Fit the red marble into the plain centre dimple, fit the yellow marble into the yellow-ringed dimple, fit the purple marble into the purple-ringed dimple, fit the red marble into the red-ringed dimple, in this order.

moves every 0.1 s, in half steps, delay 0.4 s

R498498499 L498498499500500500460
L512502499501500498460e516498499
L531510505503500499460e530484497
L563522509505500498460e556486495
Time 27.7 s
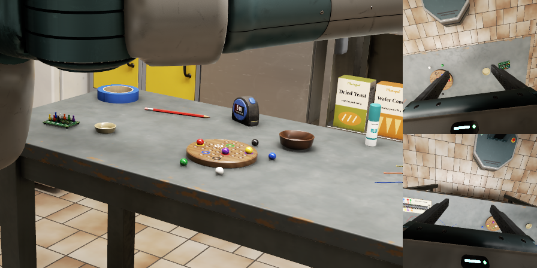C517 R537539500500600500415500552128e576507433 L458561587500600500415500552128e376515573

L590534516506498496460e581496491
L612546518510498494479
R499498497 L621554523511498492500
L619562522513498491500
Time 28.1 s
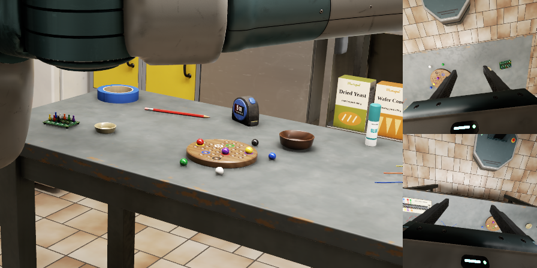C517 R537539500500600500415500552128e576507433 L460562587500600501415500552065e378514573

L616568523513498491500
L608578521515498492500
L602586520515498492500
L586596516513498491500
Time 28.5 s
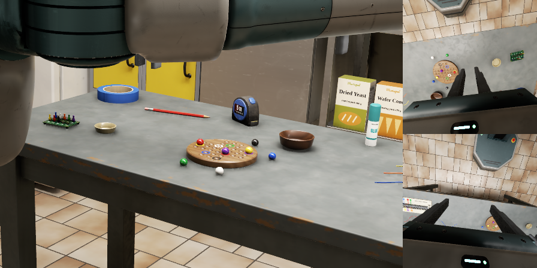C517 R537539500500600500415500552128e576507433 L479570591503600505414500551029e392514571

L567602514513498491500
L542594510511498492500
L522576505510498494500
L508548502
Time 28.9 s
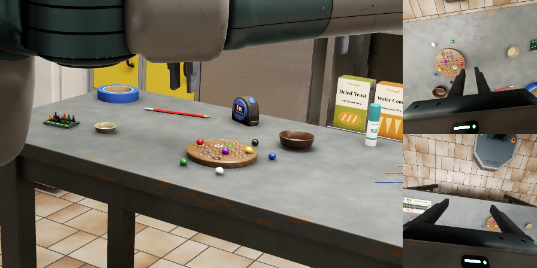C517 R537539500500600500415500552128e576507433 L497583594506599512414499550029e408519566

L502524501
hold
hold
hold
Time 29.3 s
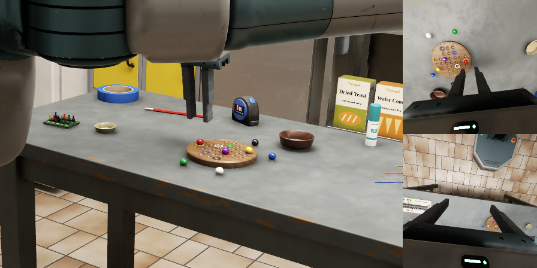C517 R537539500500600500415500552128e576507433 L504599596510598518413500549029e415529562

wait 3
L495496497
hold
L494496499
hold
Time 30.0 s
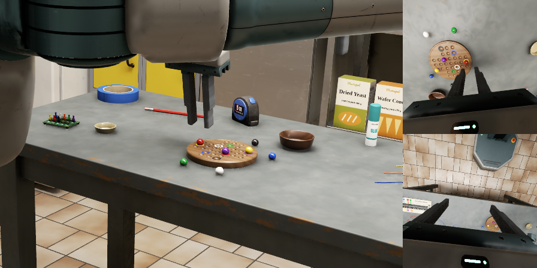C517 R537539499500600500415500552128e576507433 L505600596510598518413500549029e415530562

hold
hold
L501508489
L504520479
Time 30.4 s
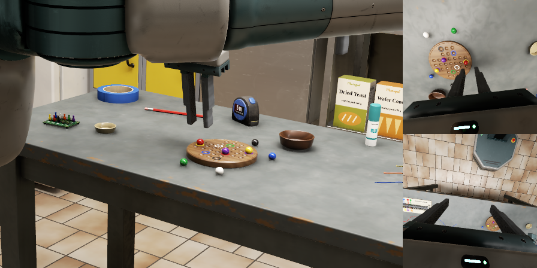C517 R537539500500600500415500552128e576507433 L504600596510598518413500549029e415529562

L505532478
L505538482
L502534492
L500528496
L496518498
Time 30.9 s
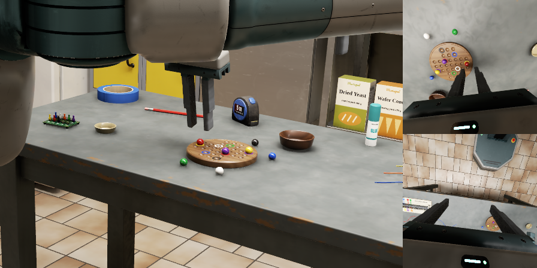C517 R537539499500600500415500552128e576507433 L505603594510598518413500549029e415531562

L496510498
hold
hold
L498498499500500500483
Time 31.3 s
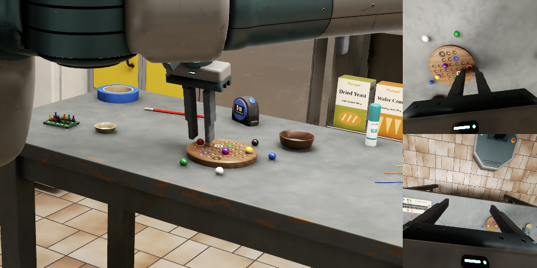C517 R537539500500600500415500552128e576507433 L506608593510598518413500549029e416534561

hold
hold
hold
L496496498
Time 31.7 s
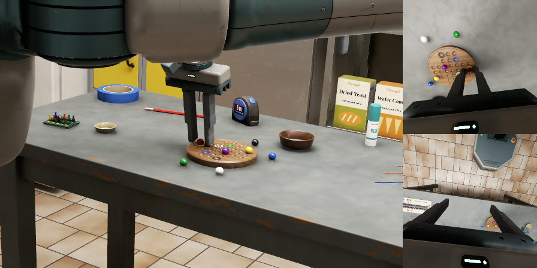C517 R537539499500600500415500552128e576507433 L506609593510598518413500549029e416534561

L496484498
L499472497
L508460493
L521458486
L538468474
L550482467
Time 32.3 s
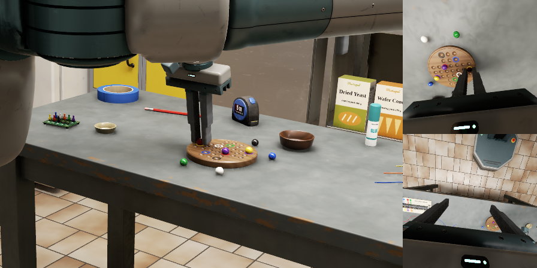C517 R537539500500600500415500552128e576507433 L506608592510598518413500549015e416534561

L551498465
L544508471
L525508481
L512504490
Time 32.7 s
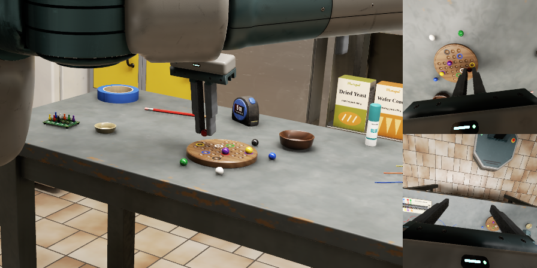C517 R537539499500600500415500552128e576507433 L510602590510598518413500549015e421530559

hold
hold
hold
hold
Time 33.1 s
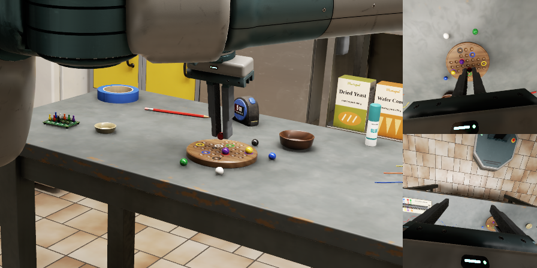C517 R537539499500600500415500552128e576507433 L517603586510598518413499549015e426531556

hold
L496510498
L497520496
L497528496
L498526499
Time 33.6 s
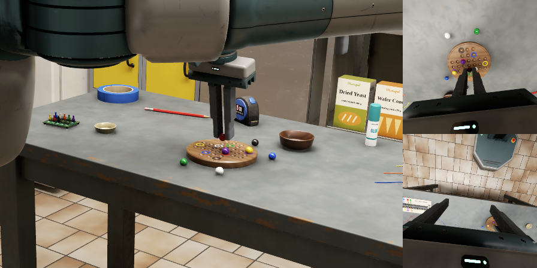C517 R537539500500600500415500552128e576507433 L517603586510598518413500549015e427531555

L498520499
L496512500
hold
hold
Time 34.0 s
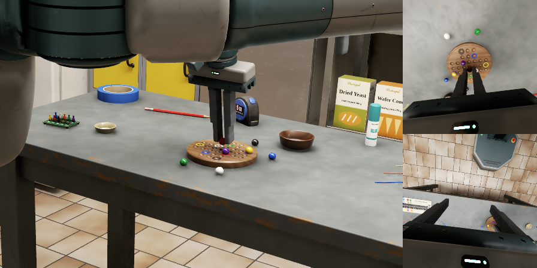C517 R537539499500600500415500552128e576507433 L517606585510598518413500549015e427532555

L498500499500500500514
hold
hold
hold
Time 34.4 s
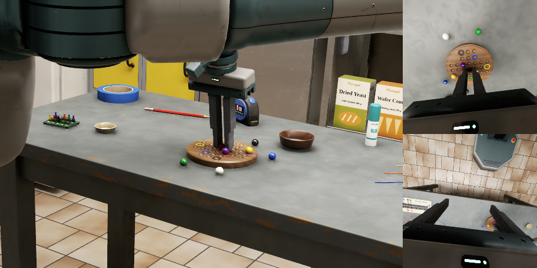C517 R537539499500600500415500552128e576507433 L517609585510598518413500549015e427534555

L496490498
L496478498
L504466497
L516458495
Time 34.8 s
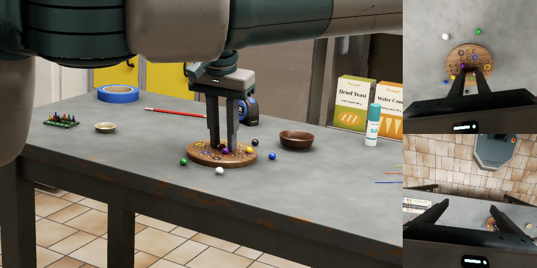C517 R537539500500600500415500552128e576507433 L517609585510598518413500549029e428534554

L534464490
L555476485
L562492484
L559504485
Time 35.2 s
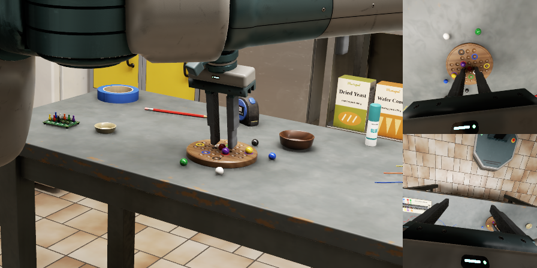C517 R537539500500600500415500552128e576507433 L518606585510598518413500549029e428532554

L541508489
L521506493
hold
hold
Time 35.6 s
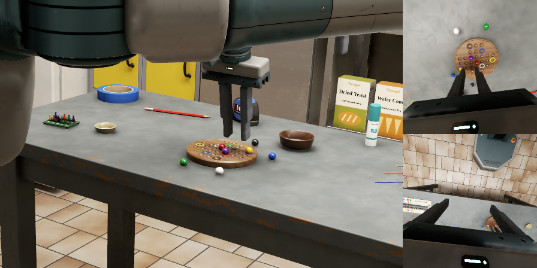C517 R537539499500600500415500552128e576507433 L525602584510598518413500549029e436529549

hold
hold
L496508498
L496520498
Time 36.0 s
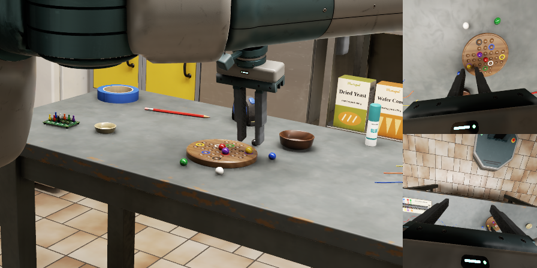C517 R537539499500600500415500552128e576507433 L531604582509598518413499549029e444529543

L495526497
L495524497
L496516498
L496508498
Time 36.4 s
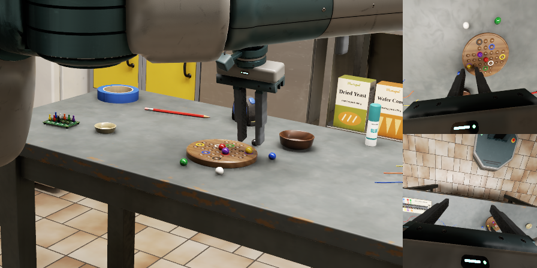C517 R537539499500600500415500552128e576507433 L531605582510598518413500549029e444530542

hold
hold
L496498498501500498483
hold
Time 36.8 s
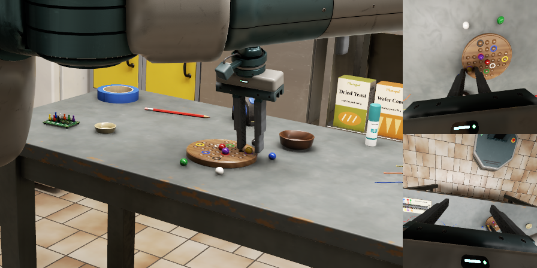C517 R537539500500600500415500552128e576507433 L531609582510598518413499549029e444532542

hold
hold
L495496497
L495484497
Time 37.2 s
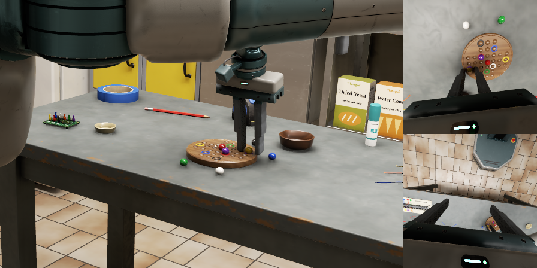C517 R537539499500600500415500552128e576507433 L531609582510598518413500549015e444532542

L492470498
L477456506500494500500
L458452512500486500500
L432460524498476499500e443492552
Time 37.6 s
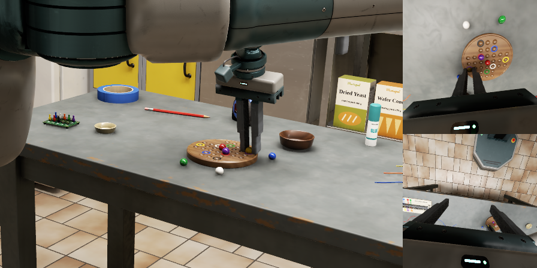C517 R537539500500600500415500552128e576507433 L531609582510598519413500549015e444532542

L412474532498468499500e431502557
L398492538497462501500
L393504538499462502500
L408512532499466502500
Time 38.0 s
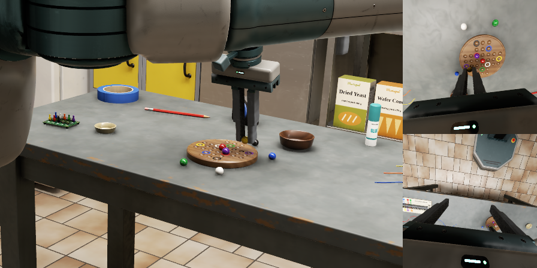C517 R537539499500600500415500552128e576507433 L526602584509598520410500543015e437529548

L429516525500474500500
L460512513500484500500
L479506505500492500500
hold
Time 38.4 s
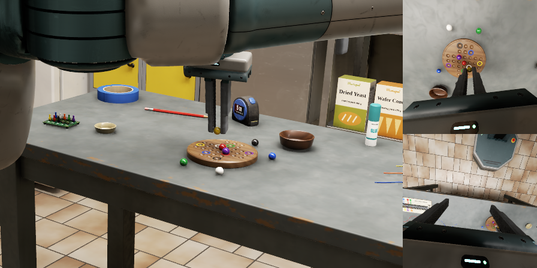C517 R537539500500600500415500552128e576507433 L512602590505598521403500526015e426530556

L496498500
hold
hold
L497508501
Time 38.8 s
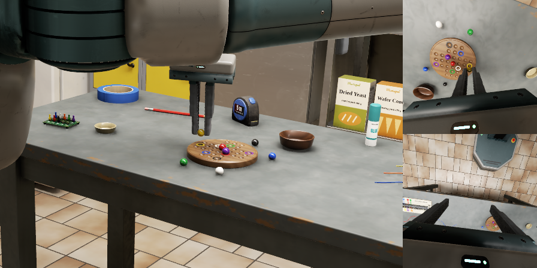C517 R537539499500600500415500552128e576507433 L505604592503598521401500517015e419532560

L499518502
L499526502
L500524500
L498518499
L496512498
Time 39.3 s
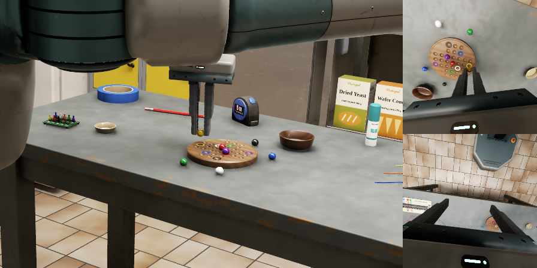C517 R537539500500600500415500552128e576507433 L505604593503598521401500516015e419532560

L496506498
hold
hold
L498498499500500500514
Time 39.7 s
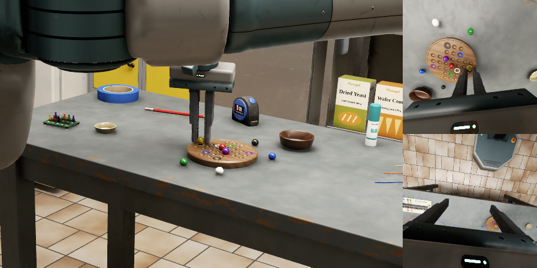C517 R537539500500600500415500552128e576507433 L505609593503598521401500517015e420534559

hold
hold
L496498498
L496496498
L496484498
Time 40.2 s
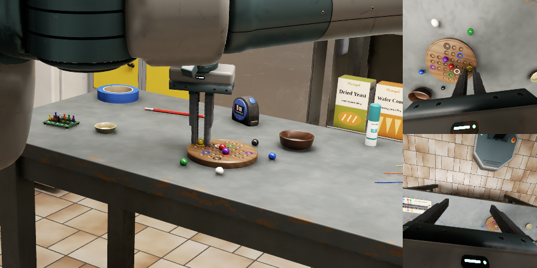C517 R537539499500600500415500552128e576507433 L505609593503598521401500517029e420534559

L499470497500498500500
L510458485500486500500
L524456470500472500500
L544466448500460500500
L556482434500456500500
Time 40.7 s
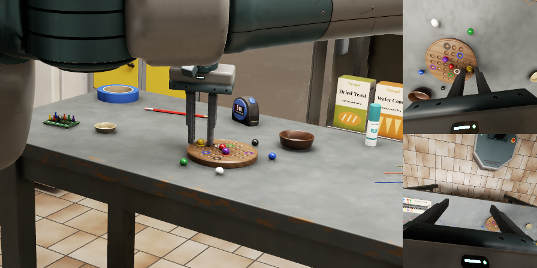C517 R537539500500600500415500552128e576507433 L505609593503598521401500517029e420534559

L556500434500454500500
L546510445500458500500
L526510466501470498500
L509506482
